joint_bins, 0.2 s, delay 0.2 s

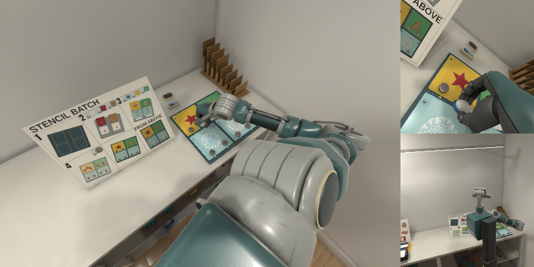R joints -38 54 21 120 34 -55 35, 377 -404 74, 1 -1 -100, 97 -25 1, 16, tips 15 28 124, 26 58 126, 7 60 126, -11 43 56, -22 42 51. Torso joints 764. Base. Head -49 57. Camera 97 -59 672, 36 -41 -84, -76 -66 0

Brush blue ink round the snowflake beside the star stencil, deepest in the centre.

132 121 117 120 119 137 125 2 127 122 131 128 131 130 128 131 129 128 128 128 128 128 128 128 128 128 128 128 128
